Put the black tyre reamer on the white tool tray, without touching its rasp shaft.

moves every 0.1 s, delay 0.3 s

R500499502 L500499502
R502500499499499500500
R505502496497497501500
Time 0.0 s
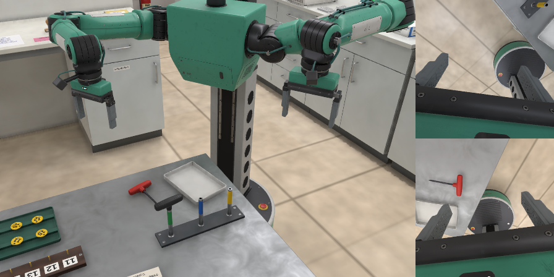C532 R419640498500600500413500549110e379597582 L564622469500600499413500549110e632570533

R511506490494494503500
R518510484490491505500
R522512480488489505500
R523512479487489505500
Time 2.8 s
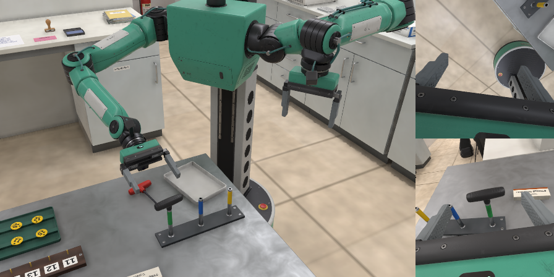C532 R467662452553527420417500444110e389628573 L564622468500600500413500549110e632570533

R500499502
hold
hold
R501498503
hold
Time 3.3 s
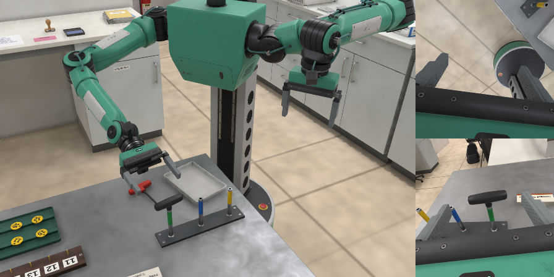C532 R468662452555524420418500443110e389628573 L564622469500600500413500549110e632570533

hold
R500499501
R503502496
R506505490
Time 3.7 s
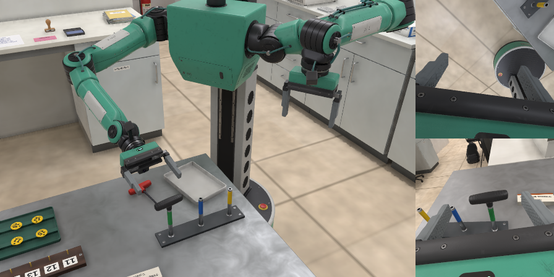C532 R468662452555525420418500443110e389629573 L564622469500600500413500549110e632570533

R510509484
R511512481500500500485
R512512483
R509509486
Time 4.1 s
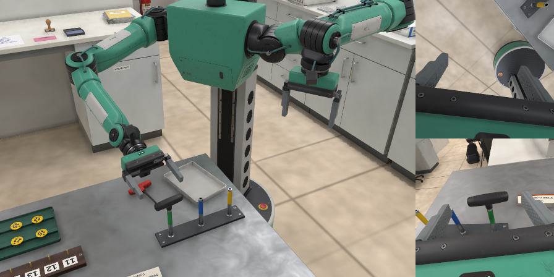C532 R470665448555524420418500443110e394627569 L564622469500600500413500549110e632570533

R506505491
R503502496
R502501500
hold
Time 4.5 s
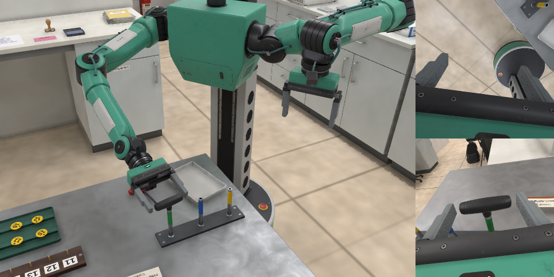C532 R475669440556524420418500443095e403626563 L564622468500600500413500549110e632570533

hold
R500499502500500500460
R500499502500500500460
R500498502500500500460
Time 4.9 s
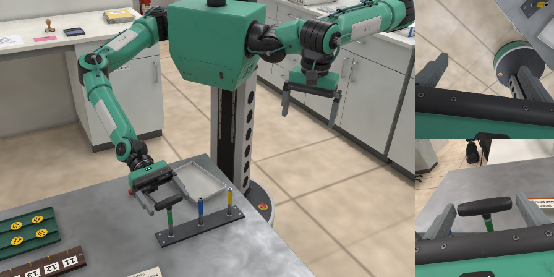C532 R475670440555524420418500443093e404626562 L564622469500600500413500549110e632570533

R500498502500500500490
R500498502499500500490
R500499502499500500490
hold
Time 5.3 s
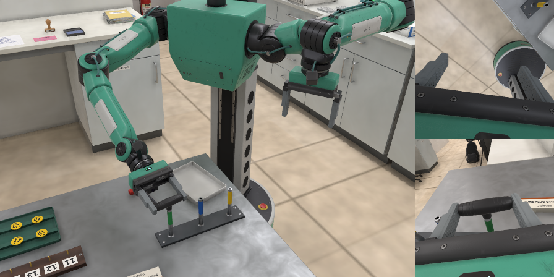C532 R475670440555525420418500443079e404626562 L564622468500600500413500549110e632570533

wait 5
R499498502
hold
hold
hold
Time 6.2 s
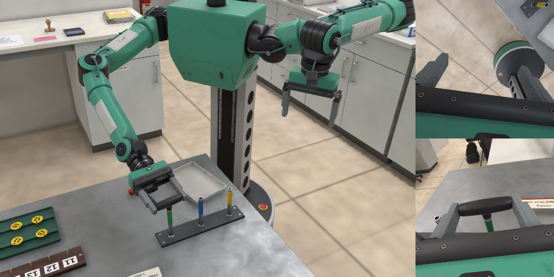C532 R475670440555524420418500443079e404627563 L564622468500600500413500549110e632570533

R499493502
R499486502
R499476502
R499468502
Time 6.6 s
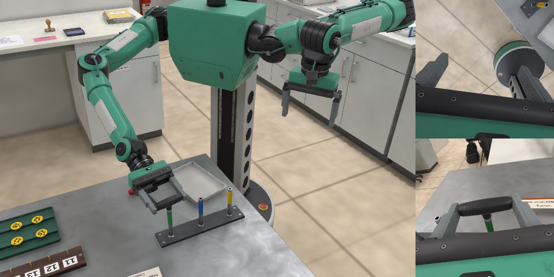C532 R475668440556524420418500443079e403626563 L564622468500600500413500549110e632570533

R499462502
R499461501501501500500
R499463501502503502500
R500468502503505503500
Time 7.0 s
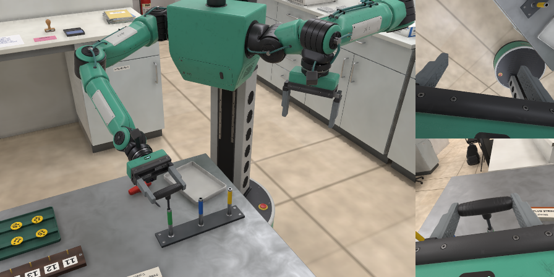C532 R475654440555524420418500443079e401617563 L564622469500600500413500549110e632570533

R499477503506508505500
R499487505510511506500
R501493509512512507500
R504495513514511507500
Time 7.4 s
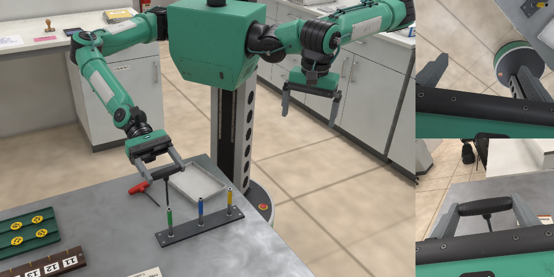C532 R474643440546533418413500451079e401606563 L564622468500600500413500549110e632570533

R506497517515509506500
R508499521516507507500
R510502525517504507500
R512505528518502506500
